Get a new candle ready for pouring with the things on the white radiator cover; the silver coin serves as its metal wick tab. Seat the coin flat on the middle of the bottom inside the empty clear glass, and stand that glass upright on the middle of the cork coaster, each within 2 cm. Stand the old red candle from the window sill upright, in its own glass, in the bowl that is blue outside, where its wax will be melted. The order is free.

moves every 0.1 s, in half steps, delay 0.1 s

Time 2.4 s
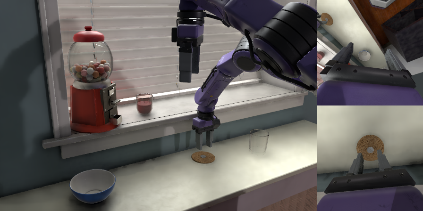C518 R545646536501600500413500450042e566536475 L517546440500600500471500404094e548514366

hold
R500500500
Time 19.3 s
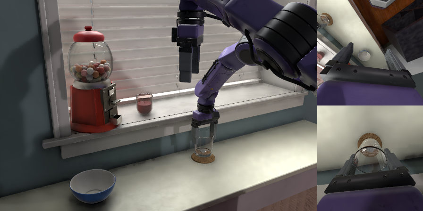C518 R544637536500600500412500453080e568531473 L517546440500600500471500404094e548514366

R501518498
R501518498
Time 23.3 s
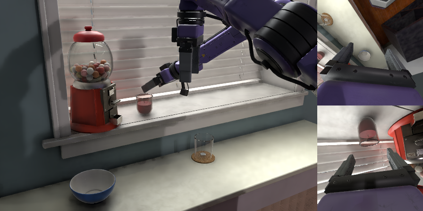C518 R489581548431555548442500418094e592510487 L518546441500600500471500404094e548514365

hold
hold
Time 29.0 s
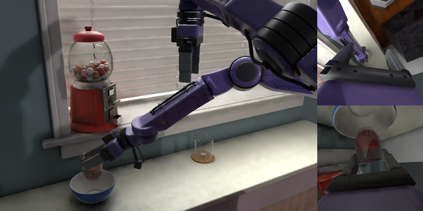C518 R441621466416553509489500401070e560550464 L517546440500600500471500404094e548514366

hold
hold
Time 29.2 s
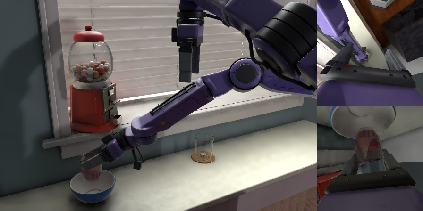C518 R440621466416553508490500400070e560550464 L517546440500600500471500404094e548514366

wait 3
R500496500
hold
hold
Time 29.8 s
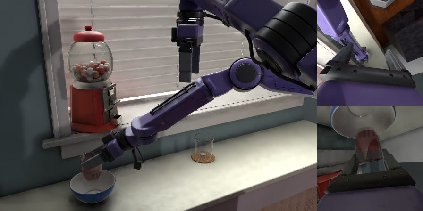C518 R440621466416553508490500400070e560550464 L517546440500600500471500404094e548514366

hold
R500516500
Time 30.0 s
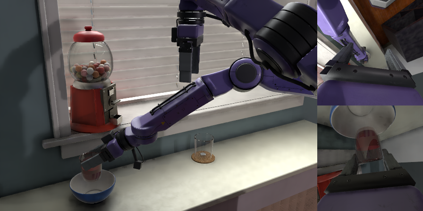C518 R440621466416553508490500400070e560550464 L517546440500600500471500404094e548514366

R502534501
R503560500
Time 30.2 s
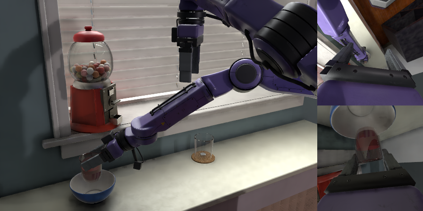C518 R440622466416553508490500400070e560551464 L517546440500600500471500404094e548514366

R500572500
R500572500
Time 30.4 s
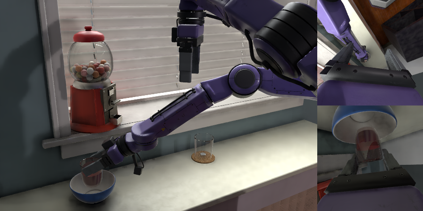C518 R440628466416553508490500400070e559555464 L517546440500600500471500404094e548514366

R500558500
R500538500
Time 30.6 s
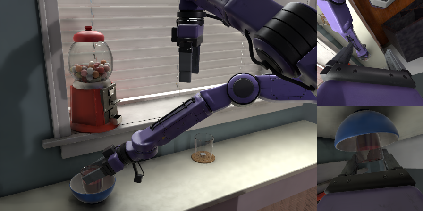C518 R440635466416553508490500400070e559561463 L517546440500600500471500404094e548514366

R501526498
hold
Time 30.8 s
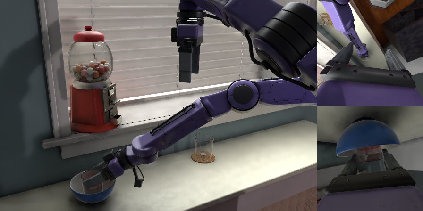C518 R440638466416553508490500400070e559566462 L517546440500600500471500404094e548514366

hold
hold
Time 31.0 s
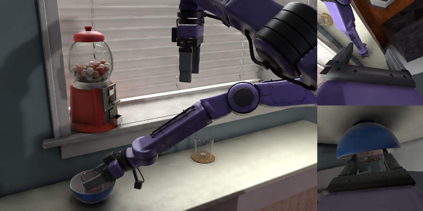C518 R440639466416553508490500400070e560568462 L517546440500600500471500404094e548514366

R500502500500500500518
hold
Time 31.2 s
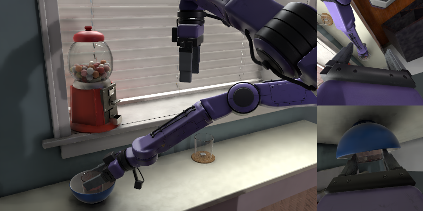C518 R440639466416553508490500400073e560568462 L517546440500600500471500404094e548514366

hold
hold
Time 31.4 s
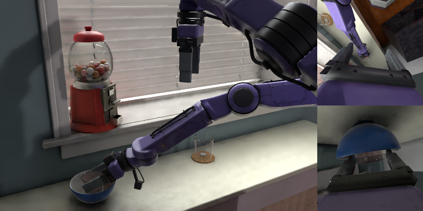C518 R440639466416553508490500400088e560568462 L517546440500600500471500404094e548514366

R501496498
R501478498
R502454501
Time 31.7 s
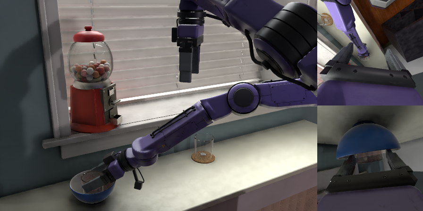C518 R440639466416553508490500400088e560568462 L517546440500600500471500404094e548514366

R512422501
R526400498e510386544
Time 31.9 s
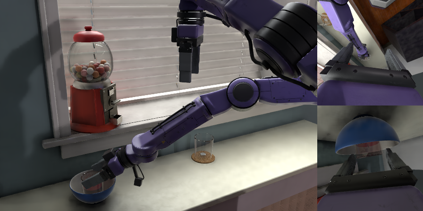C518 R440635466415553508490500400088e559565463 L517546440500600500471500404094e548514366

R541386494e523370551
R549388493e532376545
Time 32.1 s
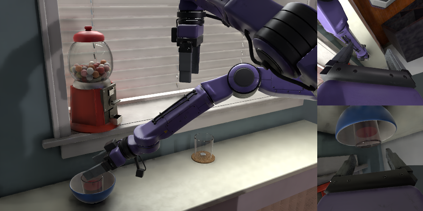C518 R443625466415553508490500401088e560555467 L517546440500600500471500404094e548514366

R543410494e529402528
R532436496501500498500e526430516
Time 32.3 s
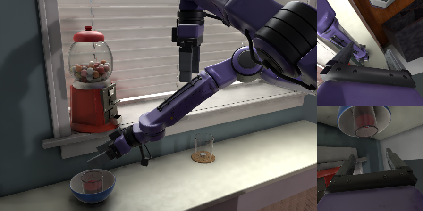C518 R447615465415552508490500401088e563544471 L517546440500600500471500404094e548514366

R518466498e514462505
hold
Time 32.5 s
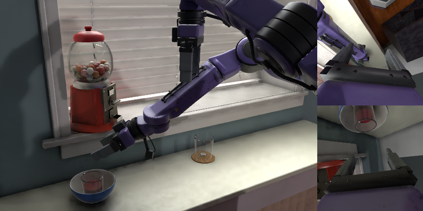C518 R450610465415553508490500401088e565537473 L518546440500600500471500404094e548514366

hold
hold
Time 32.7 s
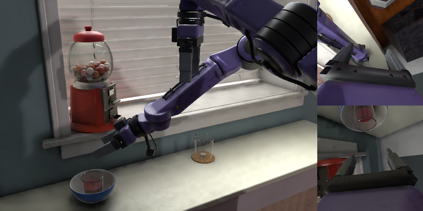C518 R450609465416553509490500401088e566535473 L517546440500600500471500404094e548514366

hold
hold
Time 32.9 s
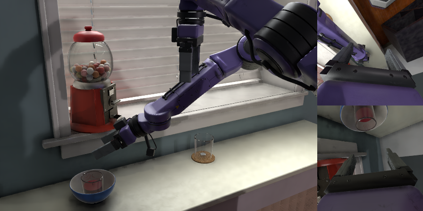C518 R450609465416553509490500401088e566535473 L517546440500600500471500404094e548514366

hold
hold
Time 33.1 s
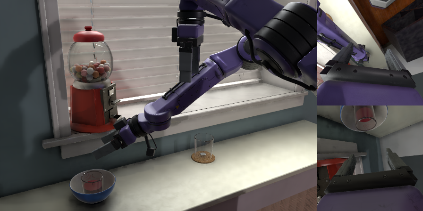C518 R450609465416553509490500401088e566535473 L517546440500600500471500404094e548514366

hold
hold
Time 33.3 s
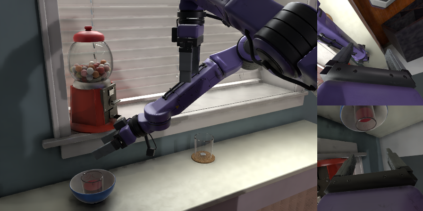C518 R450609465416553509490500400088e566535473 L517546440500600500471500404094e548514366

done
